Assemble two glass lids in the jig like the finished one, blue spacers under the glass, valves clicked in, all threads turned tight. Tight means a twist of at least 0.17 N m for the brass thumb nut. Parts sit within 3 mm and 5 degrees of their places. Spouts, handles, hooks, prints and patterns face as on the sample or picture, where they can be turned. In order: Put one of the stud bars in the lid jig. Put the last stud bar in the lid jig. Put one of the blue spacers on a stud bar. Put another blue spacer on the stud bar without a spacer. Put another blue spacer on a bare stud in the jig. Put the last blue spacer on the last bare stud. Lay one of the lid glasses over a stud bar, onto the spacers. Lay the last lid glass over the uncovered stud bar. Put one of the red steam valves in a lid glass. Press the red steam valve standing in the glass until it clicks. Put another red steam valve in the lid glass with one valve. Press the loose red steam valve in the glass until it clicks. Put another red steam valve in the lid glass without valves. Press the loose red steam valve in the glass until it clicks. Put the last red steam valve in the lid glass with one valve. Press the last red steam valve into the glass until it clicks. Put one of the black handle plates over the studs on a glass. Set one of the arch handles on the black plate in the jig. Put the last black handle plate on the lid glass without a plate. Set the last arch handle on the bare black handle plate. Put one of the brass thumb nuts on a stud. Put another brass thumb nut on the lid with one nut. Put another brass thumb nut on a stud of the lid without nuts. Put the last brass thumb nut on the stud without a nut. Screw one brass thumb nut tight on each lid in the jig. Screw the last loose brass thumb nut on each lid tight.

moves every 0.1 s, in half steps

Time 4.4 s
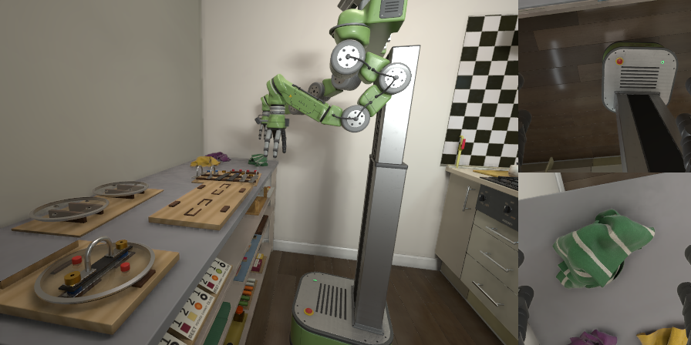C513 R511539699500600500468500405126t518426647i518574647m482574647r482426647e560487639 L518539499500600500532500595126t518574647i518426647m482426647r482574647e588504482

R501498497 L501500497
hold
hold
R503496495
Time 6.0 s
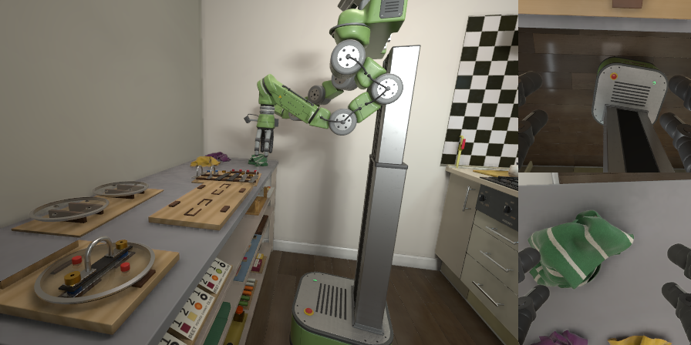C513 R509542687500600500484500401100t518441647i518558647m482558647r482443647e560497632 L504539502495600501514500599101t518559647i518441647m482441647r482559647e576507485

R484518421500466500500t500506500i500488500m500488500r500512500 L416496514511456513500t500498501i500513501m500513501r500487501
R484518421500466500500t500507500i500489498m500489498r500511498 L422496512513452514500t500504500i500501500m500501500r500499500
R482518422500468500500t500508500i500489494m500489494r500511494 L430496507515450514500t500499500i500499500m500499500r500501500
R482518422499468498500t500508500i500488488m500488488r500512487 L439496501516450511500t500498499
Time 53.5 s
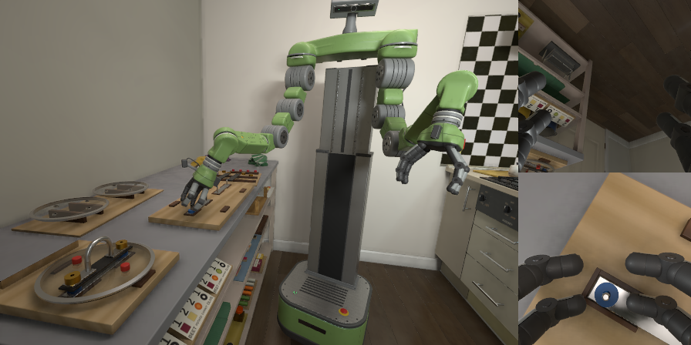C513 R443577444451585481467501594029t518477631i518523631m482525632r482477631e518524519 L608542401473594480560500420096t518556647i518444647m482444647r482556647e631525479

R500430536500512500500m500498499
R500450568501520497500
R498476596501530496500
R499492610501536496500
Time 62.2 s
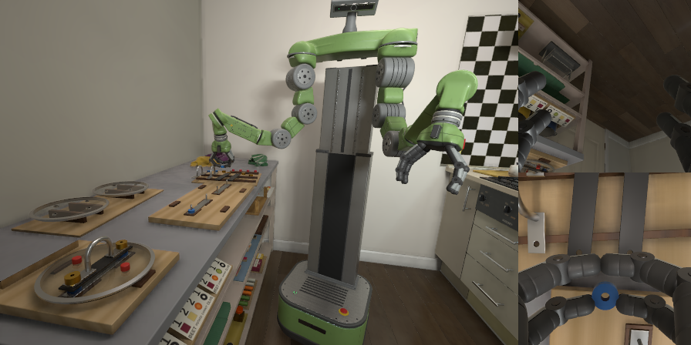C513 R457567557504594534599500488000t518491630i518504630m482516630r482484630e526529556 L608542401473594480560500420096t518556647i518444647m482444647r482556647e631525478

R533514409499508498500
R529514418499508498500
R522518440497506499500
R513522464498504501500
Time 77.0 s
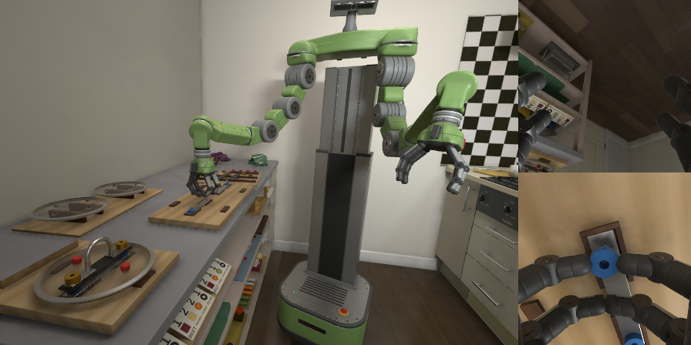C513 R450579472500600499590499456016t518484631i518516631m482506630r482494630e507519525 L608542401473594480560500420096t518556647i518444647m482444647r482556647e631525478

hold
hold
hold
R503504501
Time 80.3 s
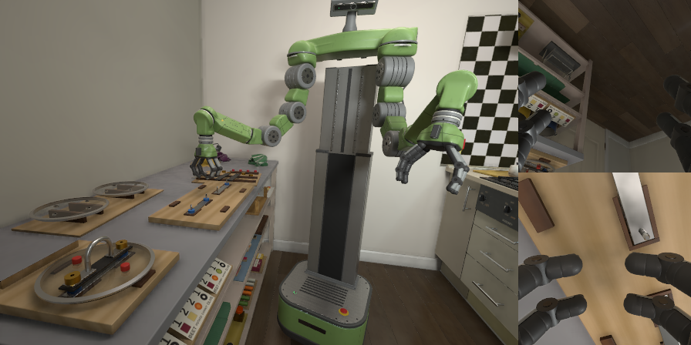C513 R446570506499600499586500449030t518477631i518523631m482523631r482477631e512526543 L608542401473594480560500420096t518556647i518444647m482444647r482556647e631525478

R488494609502506499500
R488494609502508499500
R490494609502508499500
R490492609502506499500
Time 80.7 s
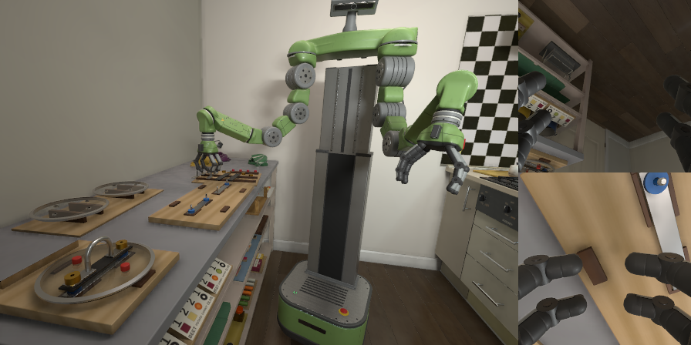C513 R444569526500600499584500445030t518477631i518523631m482523631r482477631e515527552 L608542401473594480560500420096t518556647i518444647m482444647r482556647e631525478

R490492609502506499500
R488492608502506499500
R488494608502506499500
R488492608500508500500
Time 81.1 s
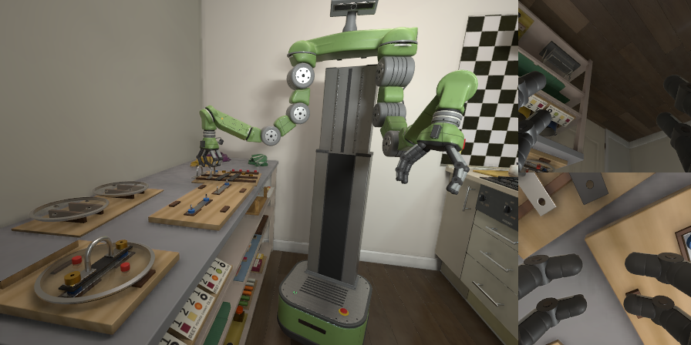C513 R441567552500600499581499441030t518477631i518523631m482523631r482477631e514526559 L608542401473594480560500420096t518556647i518444647m482444647r482556647e631525478

R490492607500508500500
R490492607503506501500
R490494607503506501500
R490496607502508499500
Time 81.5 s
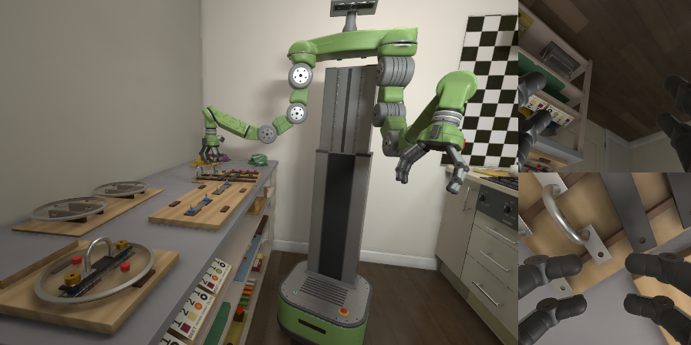C513 R438566575500600499578500437030t518477631i518523631m482523631r482477631e511524567 L608542401473594480560500420096t518556647i518444647m482444647r482556647e631525478

R490498607502508499500
R490502607503506501500
R490508607503506501500
R492522602500506500500
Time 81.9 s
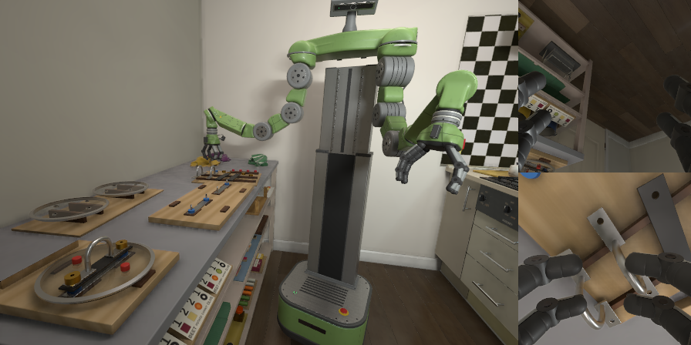C513 R435567597500600500575500433030t518477631i518523631m482523631r482477631e506522575 L608542401473594480560500420096t518556647i518444647m482444647r482556647e631525478

R493536597500506500500
R491544587501506502500
R493542578503506501500
R495534559503504501500
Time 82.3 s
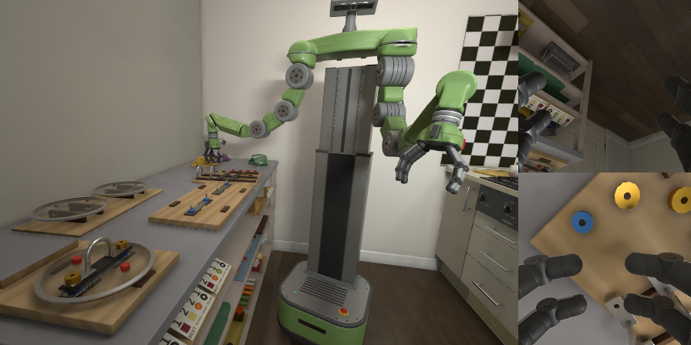C513 R433575616501600499572499430030t518477631i518523631m482523631r482477631e502520584 L608542401473594480560500420096t518556647i518444647m482444647r482556647e631525478

R497522541
R500512519
R502502506501502502500
hold
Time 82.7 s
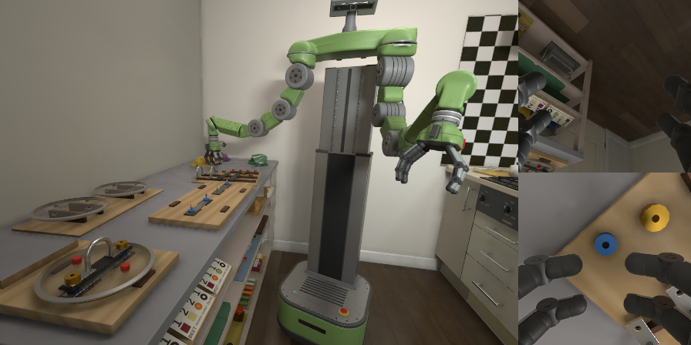C513 R432579622501600499571499429030t518477631i518523631m482523631r482477631e500519587 L608542401473594480560500420096t518556647i518444647m482444647r482556647e631525478

hold
hold
hold
R504516501
R504534499503498501500
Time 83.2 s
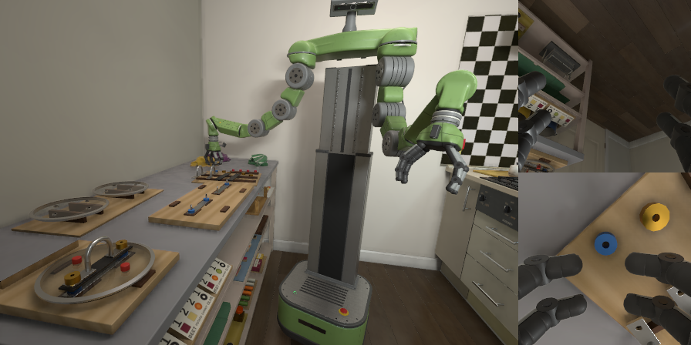C513 R432580622500600500571500429030t518477631i518523631m482523631r482477631e500519587 L608542401473594480560500420096t518556647i518444647m482444647r482556647e631525478

R504544499
R502540499
R503530501
R503518501
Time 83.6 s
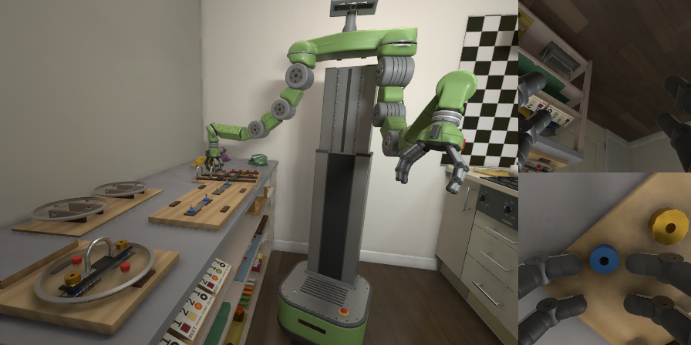C513 R432589622500600501571500430030t518477631i518523631m482523631r482477631e501520586 L608542401473594480560500420096t518556647i518444647m482444647r482556647e631525478

R503508501
R503502501
hold
Rt500504500i500497500m500497500r500503500
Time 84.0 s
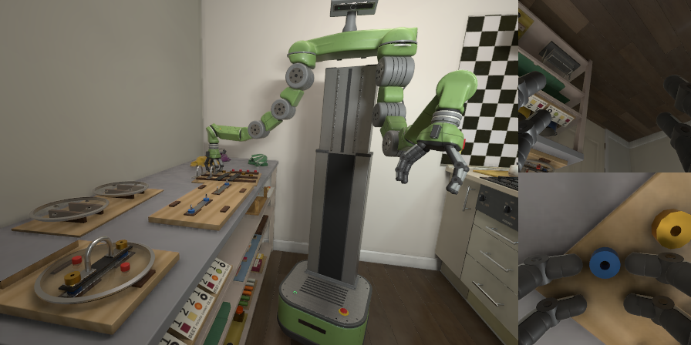C513 R432590622500600501571501430030t518477631i518523631m482523631r482477631e501521586 L608542401473594480560500420096t518556647i518444647m482444647r482556647e631525478

Rt500506500i500495500m500495500r500505500
Ri500495500r500505500
Rt500504500i500495500m500495500r500505500
Ri500495500m500495500r500505500
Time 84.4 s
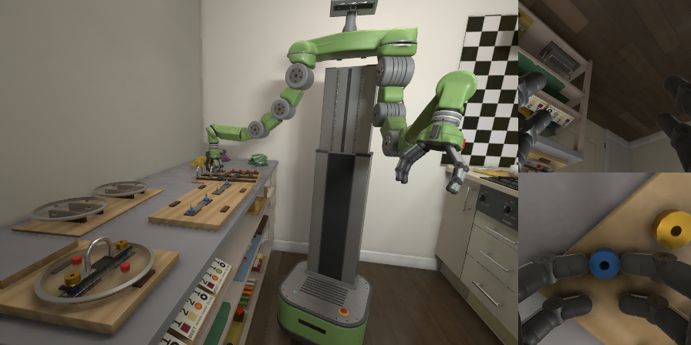C513 R432590622500600501571501430020t518482631i518518631m482518630r482482631e501521586 L608542401473594480560500420096t518556647i518444647m482444647r482556647e631525478

Rt500497500i500500499m500495500r500505500
Ri500501499m500495500r500505500
Ri500501500m500495500r500505500
Rm500495500r500505500
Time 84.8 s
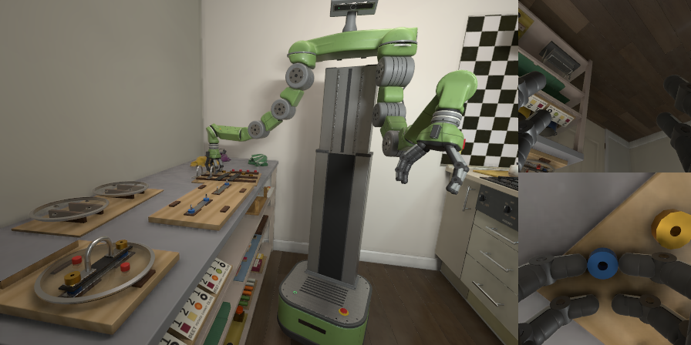C513 R432590622500600501571501430022t518480631i518518630m482512630r482488631e501521586 L608542401473594480560500420096t518556647i518444647m482444647r482556647e631525478

Rm500495500r500505500
Rm500495500r500505500
Rm500495500r500505500
Rt500504499i500497499m500499499r500502499
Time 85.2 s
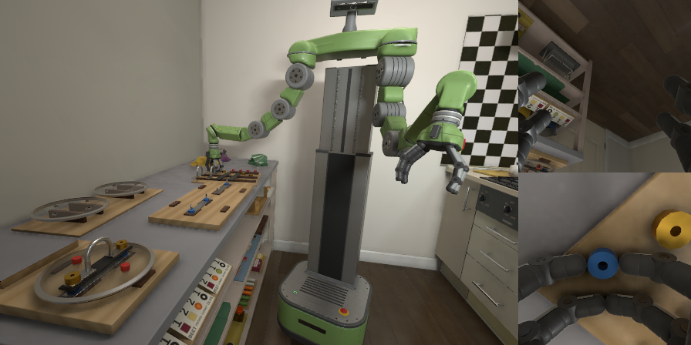C513 R432590622500600501571501430023t518480631i518518631m482507631r482493631e501521586 L608542401473594480560500420096t518556647i518444647m482444647r482556647e631525478

Rt500507498i500493497m500496497r500504497
Rt500509497i500490496m500492495r500508495
hold
Rt500505499i500493498m500495498r500505498
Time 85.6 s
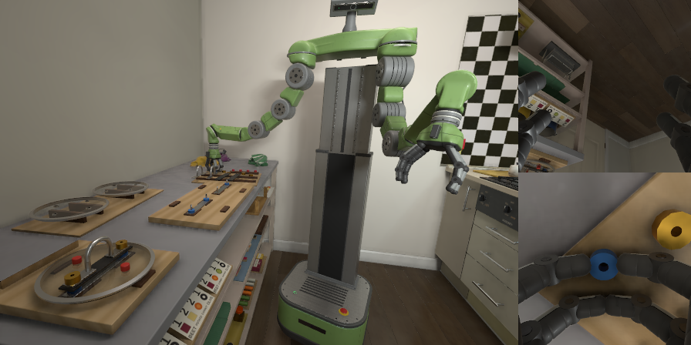C513 R432590622500600501571501430017t518484630i518516630m482506630r482494630e501521586 L608542401473594480560500420096t518556647i518444647m482444647r482556647e631525478

Rt500503499i500496499m500497499r500503499
hold
hold
R502480499m500497499
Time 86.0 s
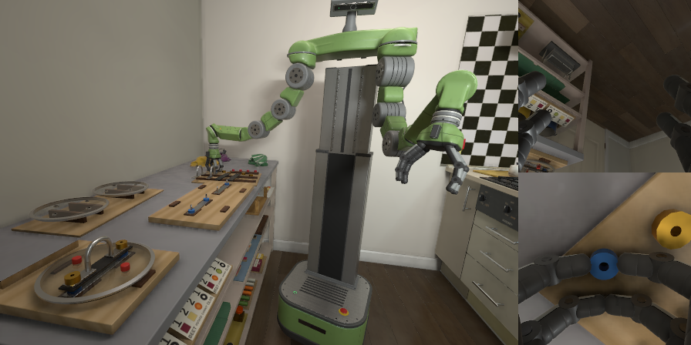C513 R432590622500600501571500430017t518483631i518517631m482506630r482494630e501521586 L608542401473594480560500420096t518556647i518444647m482444647r482556647e631525478

R503460495t500502499
R506440479498502501500
R511428458i500496498r500503498
R514426436500504500500
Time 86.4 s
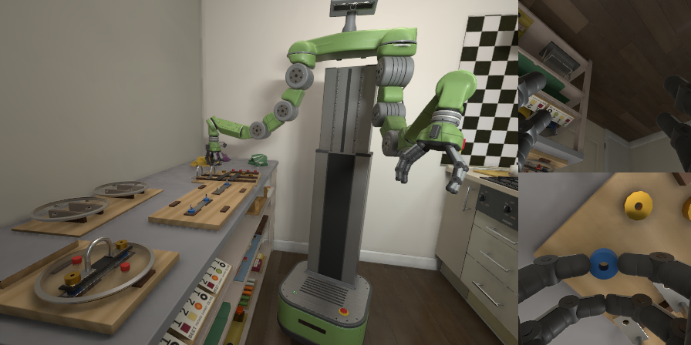C513 R433577616499600500570501429017t518483631i518517631m482506631r482494630e503521584 L608542401473594479560500420096t518556647i518444647m482444647r482556647e631525478

R516430416
R519442405499504498500
R519458399499504498500t500503498i500495498m500497498
R521476394497506499500t500504498m500496498r500504498
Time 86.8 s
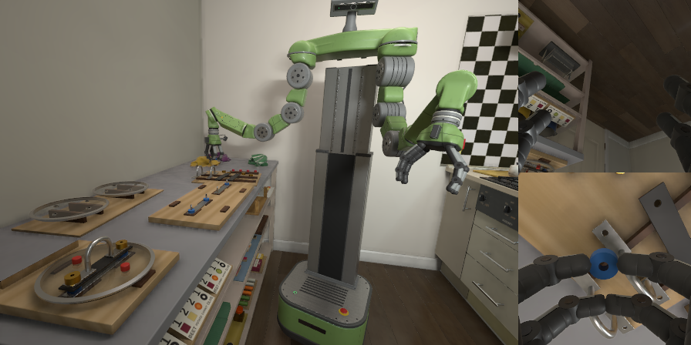C513 R437567598499600501568502427017t518483631i518517631m482506631r482494630e508523575 L608542401473594480560500420096t518556647i518444647m482444647r482556647e631525478

R522490391497506499500
R522500389
R522502389499504498500
R522504389497506499500
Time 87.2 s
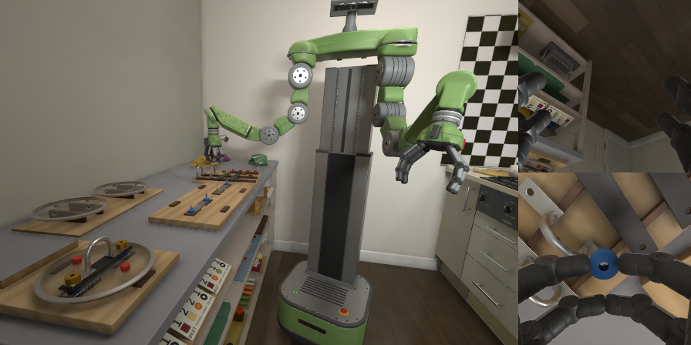C513 R441566572499600501565501424017t518483631i518517631m482506630r482494630e514526566 L608542401473594479560500420096t518556647i518444647m482444647r482556647e631525478

R520508390497506499500
R520510390497504499500
R520508392498504501500
R522508391498506501500
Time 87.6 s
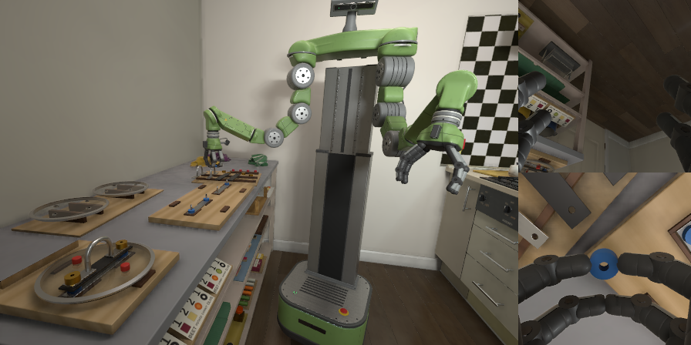C513 R446568548499600501562501422017t518483631i518517631m482506630r482494630e518528559 L608542401473594480560500420096t518556647i518444647m482444647r482556647e631525478

R522508391
R520508392499504498500
R520508392498506501500
R520508392498506501500
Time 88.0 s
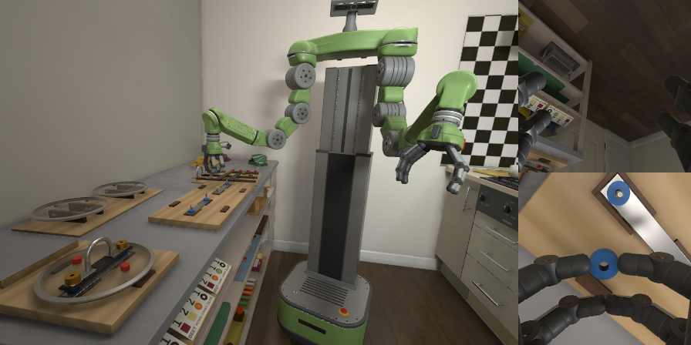C513 R450570525499600501559501419017t518483631i518517631m482506630r482494630e519530552 L608542401473594480560500420096t518556647i518444647m482444647r482556647e631525478

R521508394498504501500
R520508398497504499500
R518510409497504499500
R512518435
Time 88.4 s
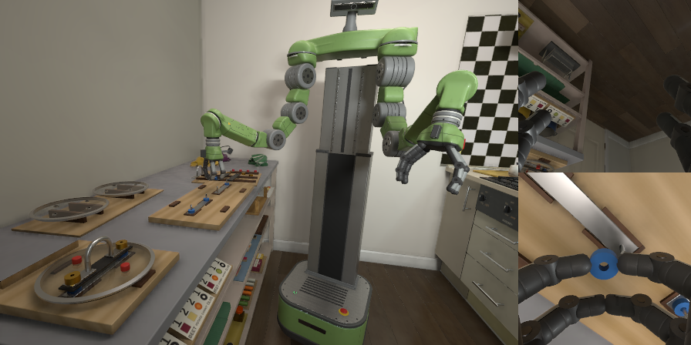C513 R454572504500600501557501418017t518483631i518517631m482506630r482494630e517530544 L608542401473594480560500420096t518556647i518444647m482444647r482556647e631525478

R508524461498502501500
R506516485
Rt500503499i500496498m500497498r500503498
hold
